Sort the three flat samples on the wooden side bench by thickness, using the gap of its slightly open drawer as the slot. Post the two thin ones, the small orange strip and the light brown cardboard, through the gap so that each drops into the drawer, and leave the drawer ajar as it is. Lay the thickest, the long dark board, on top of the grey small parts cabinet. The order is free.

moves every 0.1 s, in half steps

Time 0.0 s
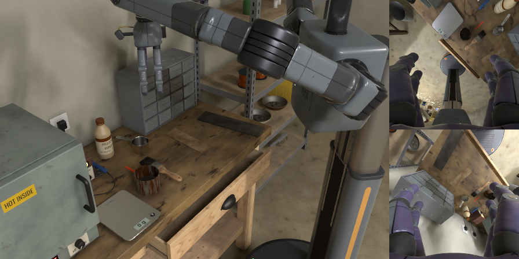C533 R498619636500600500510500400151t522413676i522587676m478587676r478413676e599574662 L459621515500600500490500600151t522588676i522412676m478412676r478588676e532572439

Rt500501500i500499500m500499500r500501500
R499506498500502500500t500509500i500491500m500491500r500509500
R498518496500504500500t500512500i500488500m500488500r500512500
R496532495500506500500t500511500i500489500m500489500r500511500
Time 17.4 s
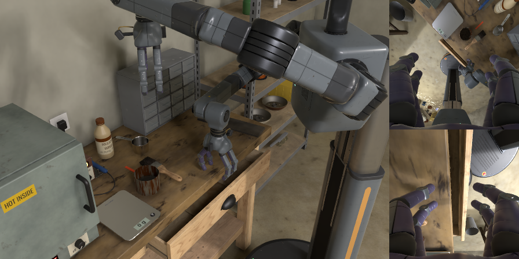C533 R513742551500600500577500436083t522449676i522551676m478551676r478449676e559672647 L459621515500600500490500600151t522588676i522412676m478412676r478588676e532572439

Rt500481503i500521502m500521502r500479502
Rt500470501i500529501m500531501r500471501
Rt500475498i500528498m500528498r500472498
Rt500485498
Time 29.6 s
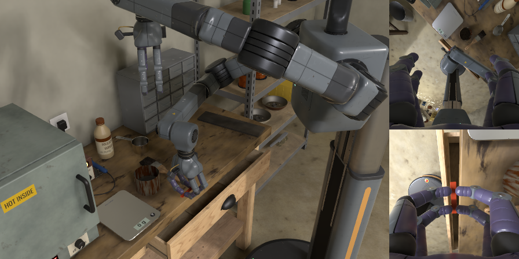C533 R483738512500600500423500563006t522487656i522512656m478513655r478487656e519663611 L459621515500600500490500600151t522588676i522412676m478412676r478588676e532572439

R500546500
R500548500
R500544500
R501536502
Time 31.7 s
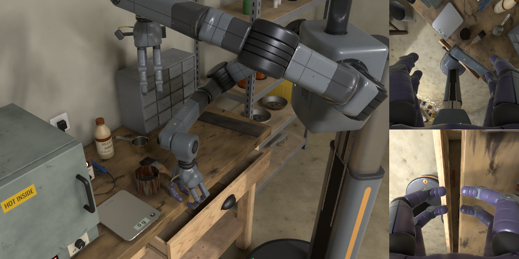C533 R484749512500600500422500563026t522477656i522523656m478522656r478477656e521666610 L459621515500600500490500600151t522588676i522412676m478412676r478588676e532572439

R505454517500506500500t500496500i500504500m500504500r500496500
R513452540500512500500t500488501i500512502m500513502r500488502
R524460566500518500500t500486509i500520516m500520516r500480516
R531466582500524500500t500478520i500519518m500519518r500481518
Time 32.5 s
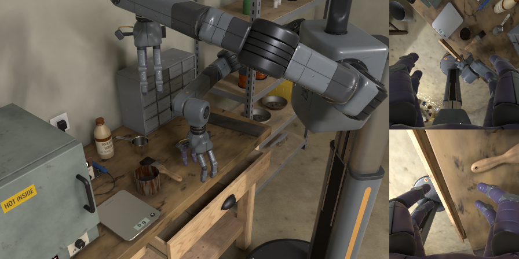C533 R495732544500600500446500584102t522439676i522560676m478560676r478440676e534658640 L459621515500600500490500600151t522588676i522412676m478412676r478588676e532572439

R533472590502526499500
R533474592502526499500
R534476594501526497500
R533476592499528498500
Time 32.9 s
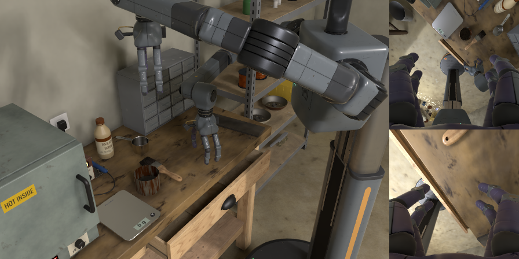C533 R502726564499600500465500594104t522438676i522562676m478562676r478438676e548647657 L459621515500600500490500600151t522588676i522412676m478412676r478588676e532572439

R534480594501528497500
R534484594502526499500
R536488593502526499500
R534490594499528498500
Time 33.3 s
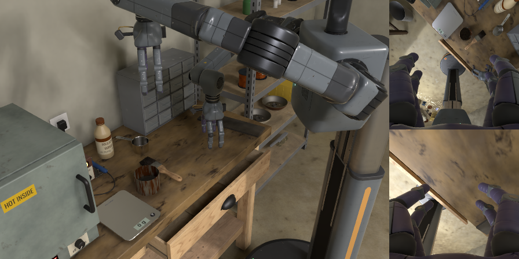C533 R510723585500600500485500599104t522438676i522562676m478562676r478438676e565630669 L459621515500600500490500600151t522588676i522412676m478412676r478588676e532572439

R535494596499528498500
R535498596500528500500
R535502596500528500500
R535506596501528497500
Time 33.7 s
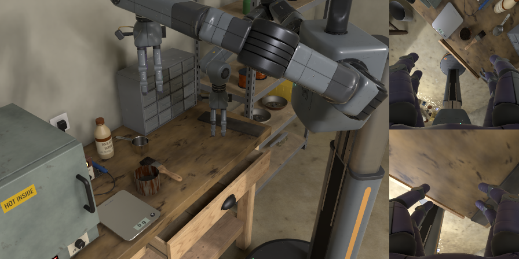C533 R518723607499600500508500600104t522438676i522562676m478562676r478438676e583609673 L459620515500600500490500600151t522588676i522412676m478412676r478588676e532572439

R537508595501528497500e564432492
R534510594500526500500
R534510594500526500500
R535510596500528500500
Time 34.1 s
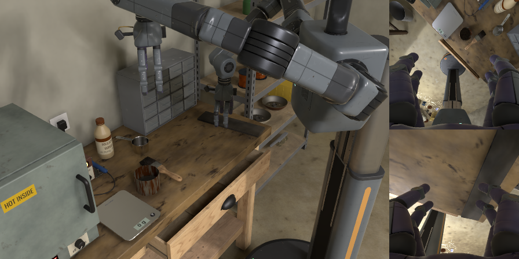C533 R526725628500600500528500596104t522438676i522562676m478562676r478438676e596594670 L459620515500600500490500600151t522588676i522412676m478412676r478588676e532572439

R535510596500528500500
R533516592500526500500
R532522584500524500500
R525534568500520500500e511500500
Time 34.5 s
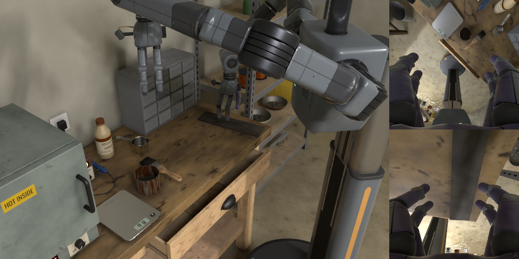C533 R533729648500600500547500588104t522438676i522562676m478562676r478438676e603586667 L459620515500600500490500600151t522588676i522412676m478412676r478588676e532572439

R517546549502514499500
R511554530502508499500
R506552515500504500500
R502538504
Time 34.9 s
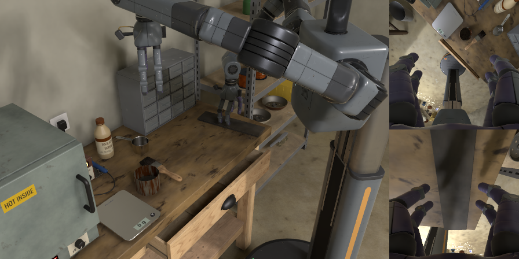C533 R535741654500600499552500586104t522438676i522562676m478562676r478438676e600591669 L459621515500600500490500600151t522588676i522412676m478412676r478588676e532572439

R502524499
R502512499
hold
R500498500
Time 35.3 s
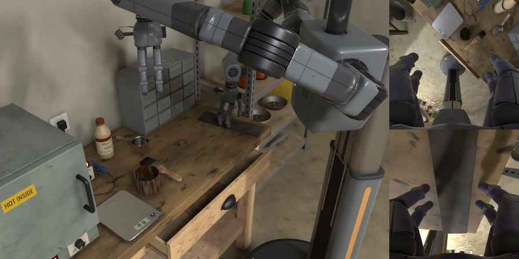C533 R535743654500600500552500586104t522438676i522562676m478562676r478438676e598593670 L459620515500600500490500600151t522588676i522412676m478412676r478588676e532572439

hold
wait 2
R500502500
R500504500502502499500
R499506498
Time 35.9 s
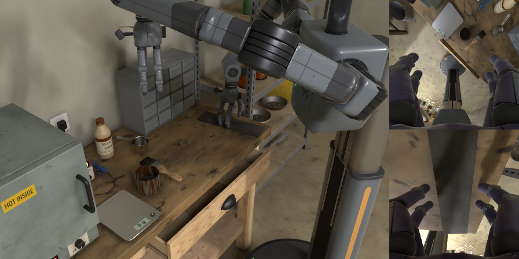C533 R535743654500600500552500585104t522438676i522562676m478562676r478438676e597593670 L459620515500600500490500600151t522588676i522412676m478412676r478588676e532572439

R499506498
R500508500
R502510499
R502510499501500502500
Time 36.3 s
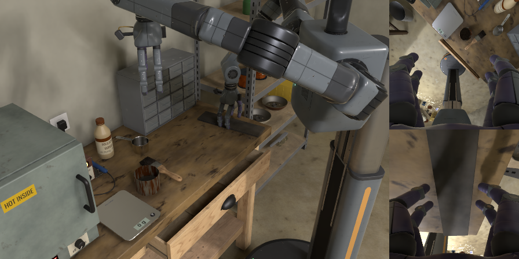C533 R535745654501600500552499585104t522438676i522562676m478562676r478438676e596594671 L459621515500600500490500600151t522588676i522412676m478412676r478588676e532572439

R500510500
R500510500
R500510500
R499510498
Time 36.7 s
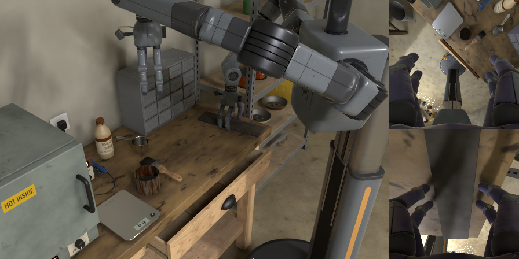C533 R535748654500600501552500585104t522438676i522562676m478562676r478438676e595596671 L459621515500600500490500600151t522588676i522412676m478412676r478588676e532572439

R499512498
R500500500
hold
hold
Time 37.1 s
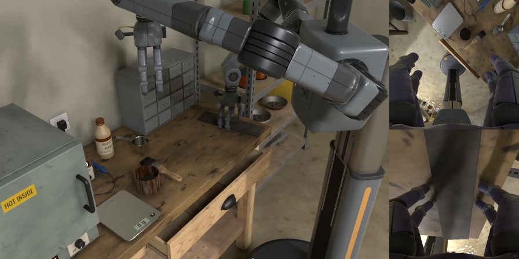C533 R535748654500600501552500585104t522438676i522562676m478562676r478438676e595596671 L460621515500600500490500600151t522588676i522412676m478412676r478588676e532572439

R500500500
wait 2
R500502500
Rt500506500i500496500m500496500r500505500
R500504500t500514500i500488500m500488500r500513500
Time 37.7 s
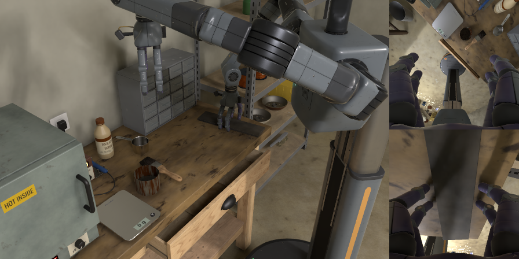C533 R535748654500600501552500585103t522439676i522561676m478562676r478438676e595596671 L459620515500600500490500600151t522588676i522412676m478412676r478588676e532572439

Ri500488500
Rt500507500i500488500m500488500r500513501
Rt500497500i500492500m500494500r500506500
Rt500511499i500475497m500477498r500522498
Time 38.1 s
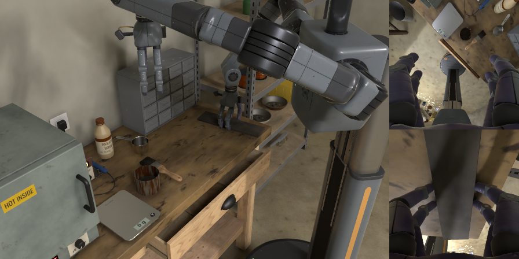C533 R535748653500600500552500585087t522447676i522553676m478554676r478447676e595596671 L459621515500600500490500600151t522588676i522412676m478412676r478588676e532572439

Rt500525496i500459492m500461493r500539493
Rt500530495i500455489m500457491r500545490
Rm500459491
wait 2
R500494500
R500484500
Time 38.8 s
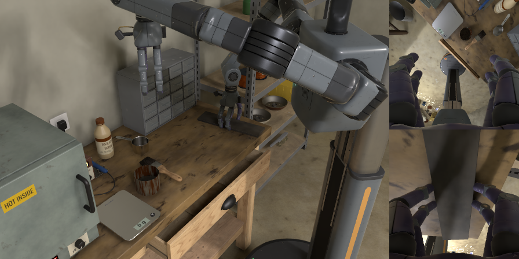C533 R535748653500600500552500585083t522448676i522550676m478551676r478448676e595596671 L459621515500600500490500600151t522588676i522412676m478412676r478588676e532572439

R500470500
R500458500
R499442498500498500500
R495428498500494500500
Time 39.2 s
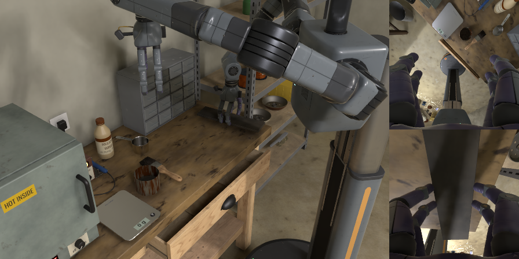C533 R535741654500600501552500585083t522448676i522550676m478551676r478448676e599590669 L459621515500600500490500600151t522588676i522412676m478412676r478588676e532572439

R481416497500484500500
R470408496499472498500e539472483
R463404494499466498500
R460402493499464498500
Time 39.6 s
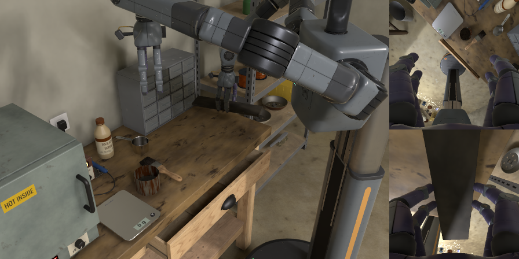C533 R529719653500600501535499594083t522448676i522550676m478551676r478448676e608582665 L459620515500600500490500600151t522588676i522412676m478412676r478588676e532571439

R460402493500464500500
R458404494500464500500
R457404492499464498500
R458404494499464498500e513508501
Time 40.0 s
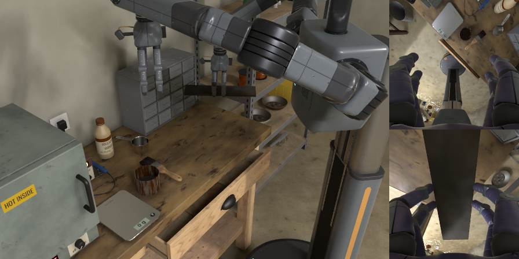C533 R520697651500600501507499600083t522448676i522550676m478551676r478448676e612580662 L459620515500600500490500600151t522588676i522412676m478412676r478588676e532571439

R459404496498464501500
R458404494498464501500
R454410498500464500500
R445416504502464499500
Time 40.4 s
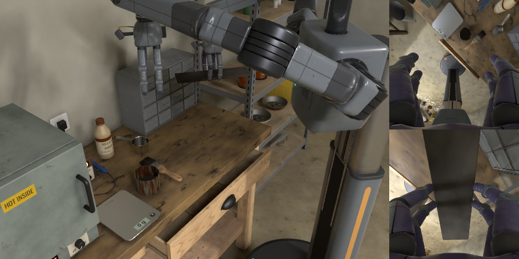C533 R510676651499600500478500598083t522448676i522550676m478551676r478448676e612582663 L460620515500600500490500600151t522588676i522412676m478412676r478588676e532572439

R433426512499464498500
R424438522499464498500
R414456533500466500500
R409470542501470502500
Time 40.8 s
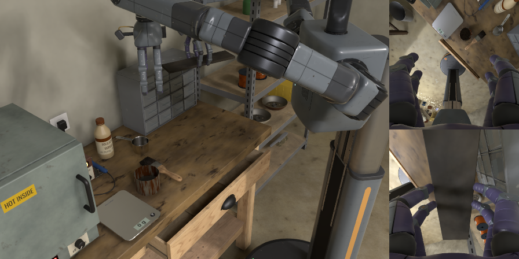C533 R494662655500600500452500588083t522448676i522550676m478551676r478448676e599590669 L459621515500600500490500600151t522588676i522412676m478412676r478588676e532572439

R409484546503474501500
R411496547503476501500
R419504544503480501500
R428506540503484501500
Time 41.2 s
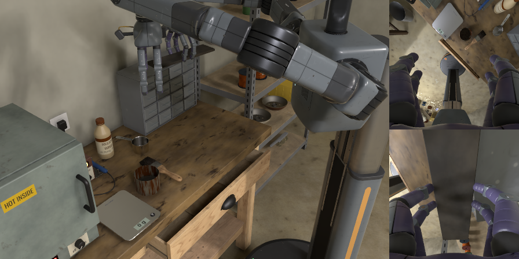C533 R474660665500600499436501577083t522448676i522550676m478551676r478448676e579607672 L459621515500600500490500600151t522588676i522412676m478412676r478588676e532572439

R431508541503486501500
R429508542503486501500
R424506542503484501500e410562467
R428508535503486503500e420534467
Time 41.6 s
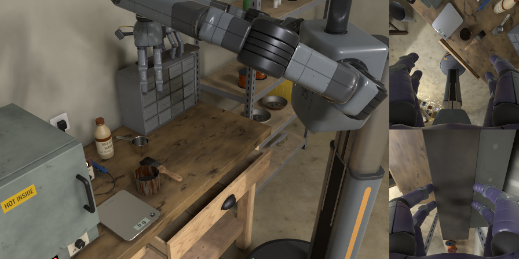C533 R459663675501600498427502569083t522448676i522550676m478551676r478448676e560627668 L459621515500600500490500600151t522588676i522412676m478412676r478588676e532572439

R437510531505488502500
R460524519505492502500
R482536510505496502500
R498534505
